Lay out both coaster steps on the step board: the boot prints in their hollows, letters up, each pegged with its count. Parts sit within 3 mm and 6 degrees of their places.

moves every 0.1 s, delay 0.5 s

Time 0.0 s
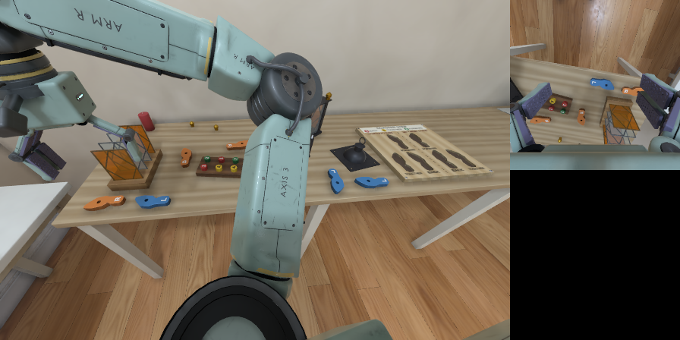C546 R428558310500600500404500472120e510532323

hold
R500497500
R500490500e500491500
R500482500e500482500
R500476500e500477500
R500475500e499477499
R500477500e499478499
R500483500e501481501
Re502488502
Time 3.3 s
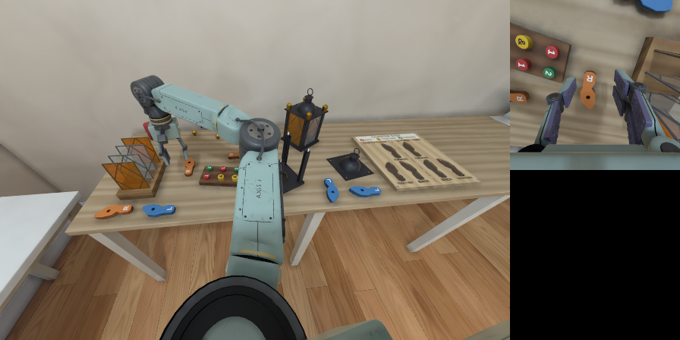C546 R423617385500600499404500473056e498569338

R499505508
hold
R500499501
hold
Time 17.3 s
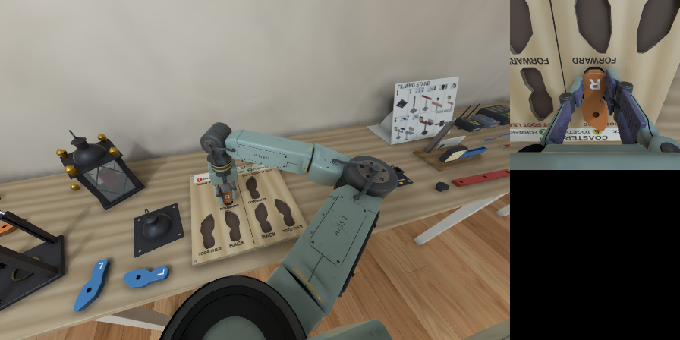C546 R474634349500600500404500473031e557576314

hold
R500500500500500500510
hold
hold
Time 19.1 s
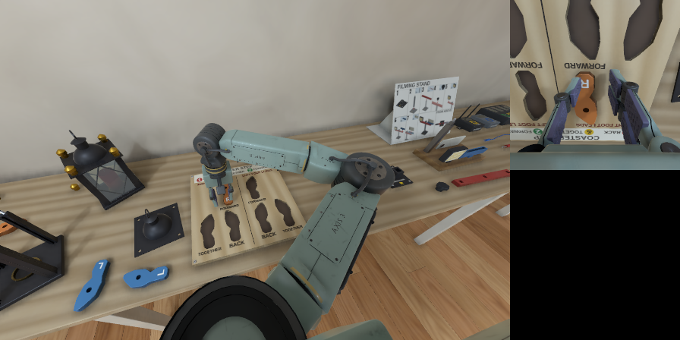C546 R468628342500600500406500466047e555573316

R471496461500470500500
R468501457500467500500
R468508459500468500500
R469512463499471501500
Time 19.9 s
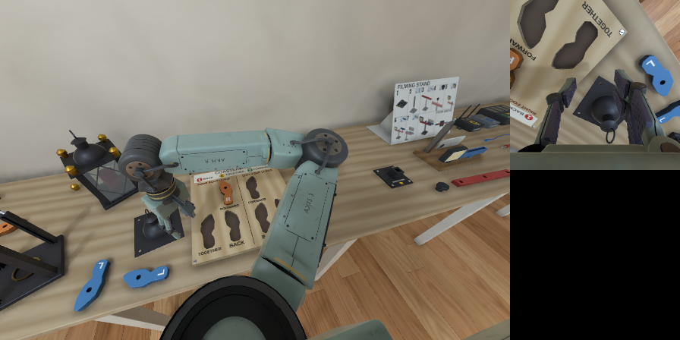C546 R444620311501600501458501409056e531568330

R470518468500485501500
R477514477499493500500
R484509484499497500500
R490505491
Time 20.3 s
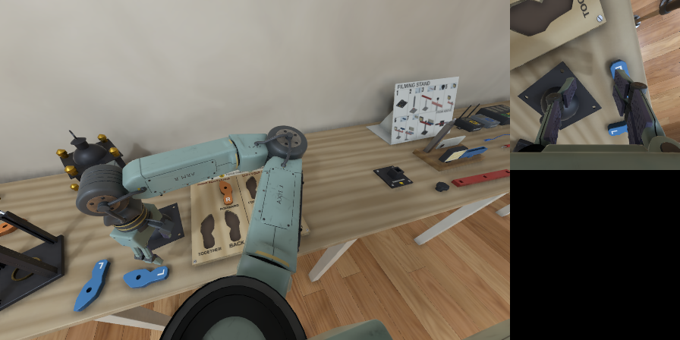C546 R430627296501600500496500400056e510571337

R496502496500500501500
hold
hold
R501505501
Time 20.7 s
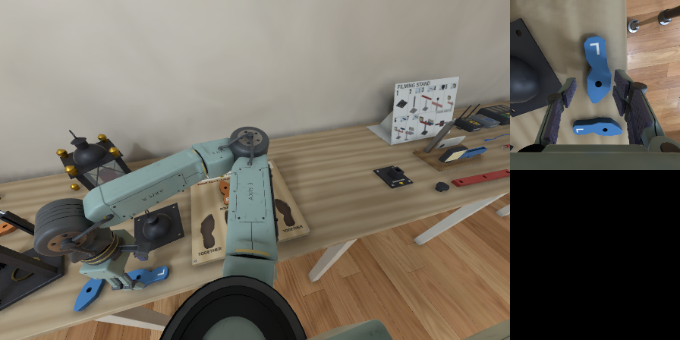C546 R420633285501600500511500401056e493573338

R501511502
R500514502
R499511501500500500475
R500507500
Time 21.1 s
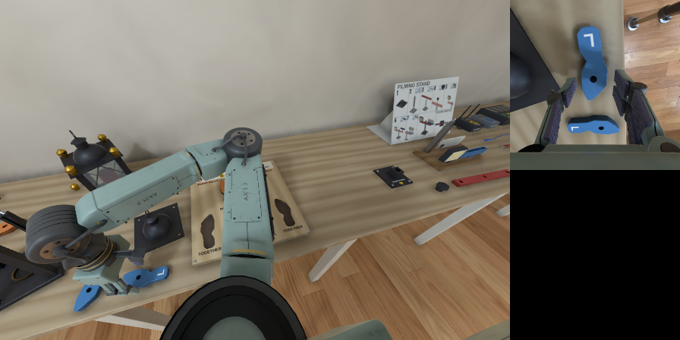C546 R419634284500600500511500401056e492573338

R500503500
hold
hold
R500494500500500500490
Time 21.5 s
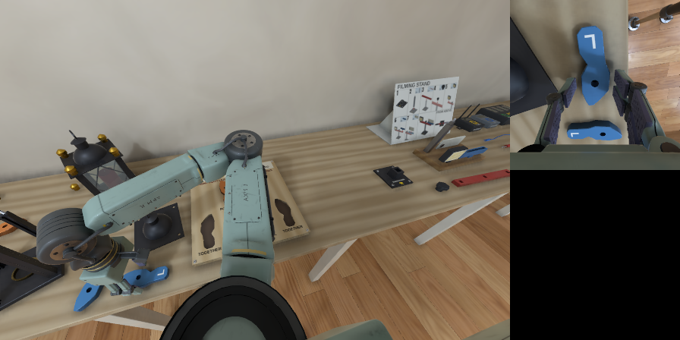C546 R419638285500600500511500401055e492576339

R501489501500500500490
R507486506500501500500
R515486512500503500500
R526482522500511500500
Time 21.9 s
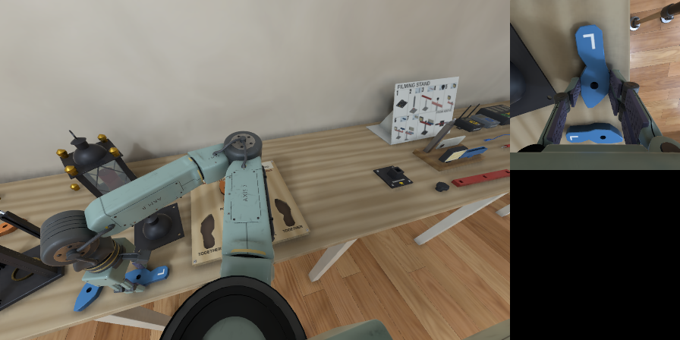C546 R419639285500600500511500401042e492576339

R534477530500519500500
R539474535500526500500
R539476535500529499500
R535480532500528499500
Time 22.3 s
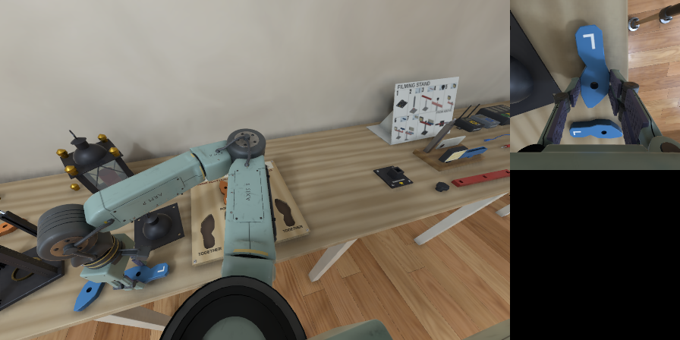C546 R422634287500600500509500400042e497573338

R531485528500525499500
R535488531500528499500
R541492534500532499500
R543497532500532500500
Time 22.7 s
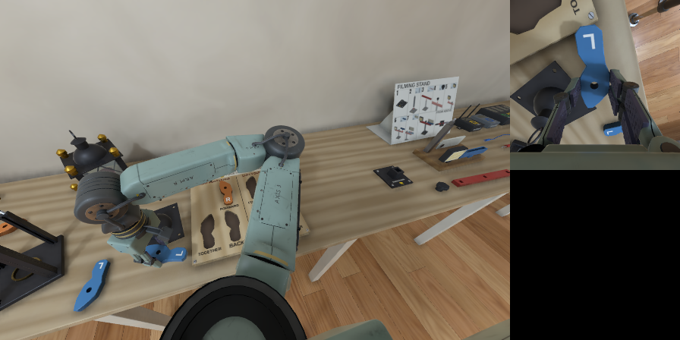C546 R437624301499600500476500403042e521569334

R542502527500530500500
R543507523500528499500
R546509522500528499500
R552512522501529499500
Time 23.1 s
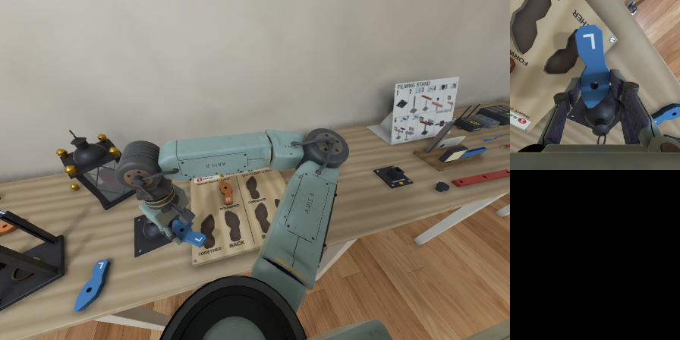C546 R452619314500600500439500420042e541567325

R555514522501528499500
R550513518500522500500
R541511515500514500500
R528508510500506499500
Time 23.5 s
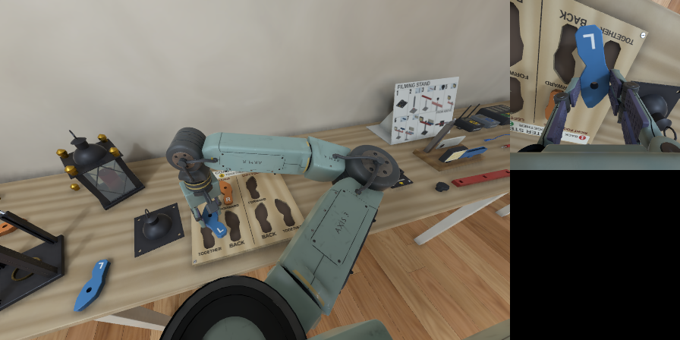C546 R470621324499600499412499452042e559570311

R518506506
R509503503
hold
hold
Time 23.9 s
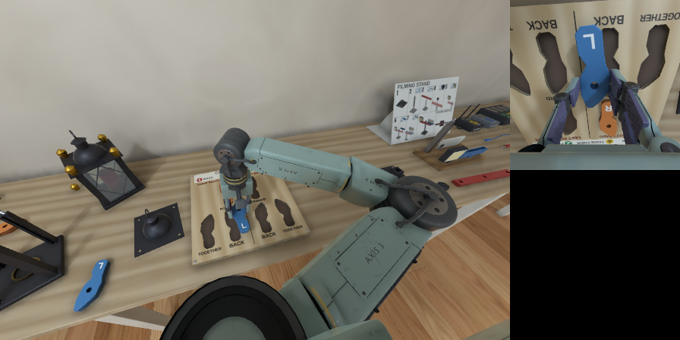C546 R490626332499600500402499482042e573574295

hold
hold
R510501503
R520502505
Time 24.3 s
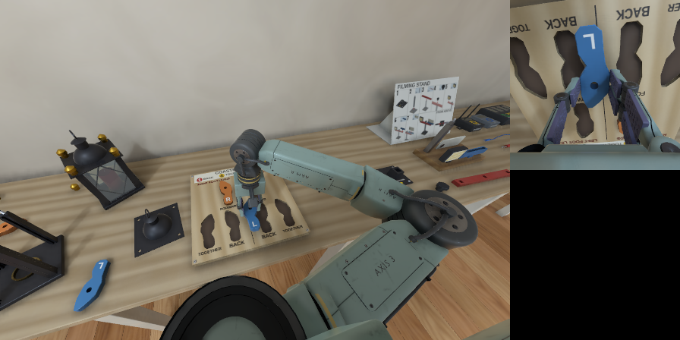C546 R495628334500600500401500484042e575575291

R525507506
R521512505
R513514503
R505513501
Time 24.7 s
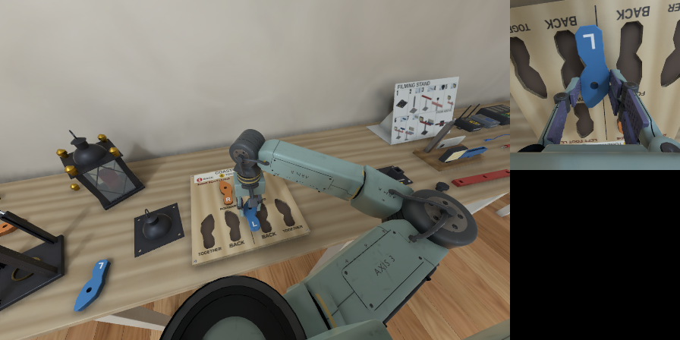C546 R497628334500600500401500483042e575575291

R501512500501500500500
R500510500
R500505500
R500502500
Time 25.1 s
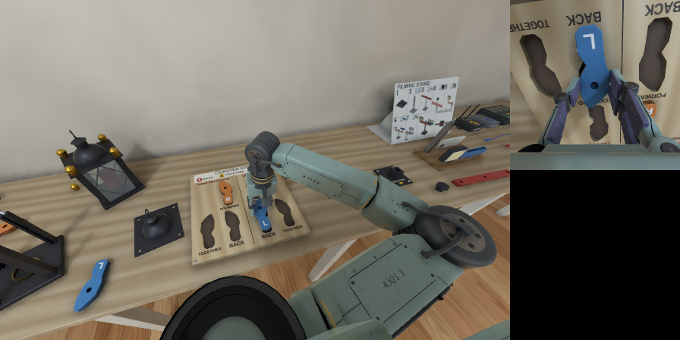C546 R505632336500600499401500483042e579579284

hold
hold
R500501500500500500510
R500501500500500500509
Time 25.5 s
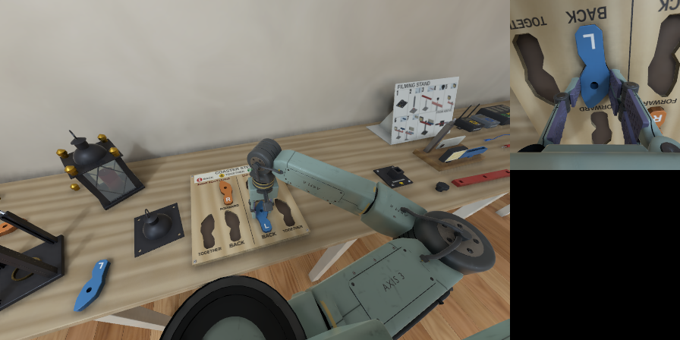C546 R505636336500600500401500483042e579581284

hold
hold
R500497500
R500491500
R495487498
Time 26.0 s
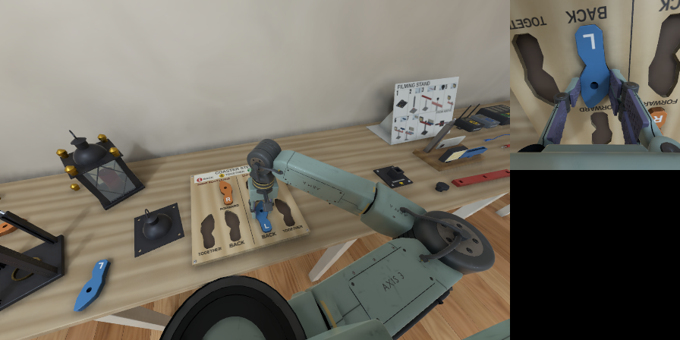C546 R505636336500600500401500483046e579581284

R487487494
R474485488500500500505
R461481481500501500500
R450478476499502500500
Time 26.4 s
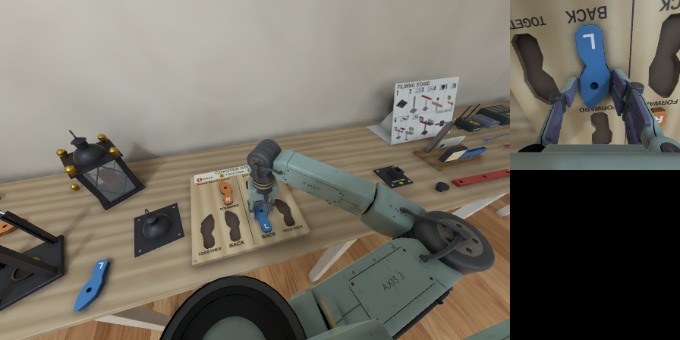C546 R505636336500600500401500483051e579580284

R443477472499502500500
R440480470500502500500
R437483468500503501500
R437489467499503501500
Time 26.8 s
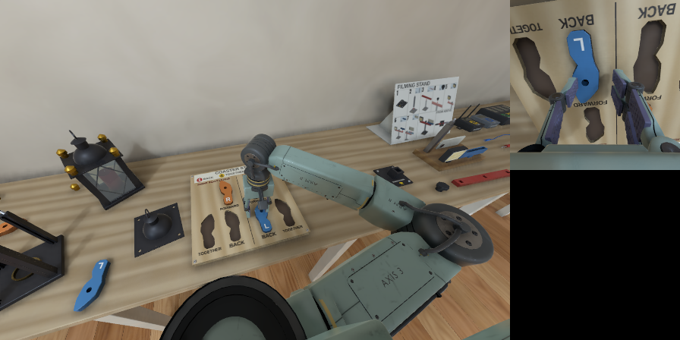C546 R498629333500600501401500484055e576575290

R436493466499503501500
R437500466499503500500
R436505465499503501500
R435509465499503501500
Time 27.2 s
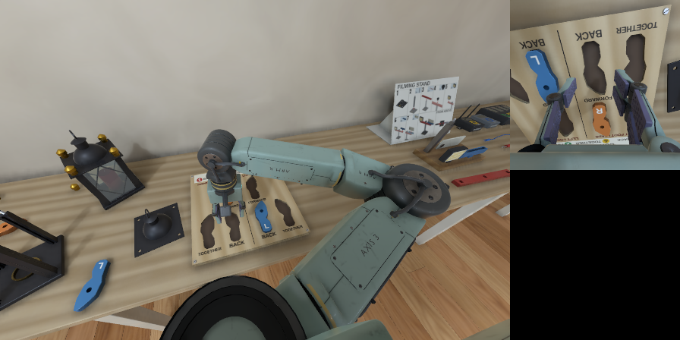C546 R474620321501600501401501487056e561565309

R437512466500503501500
R437515467500503501500
R437517468
R437519470499502501500
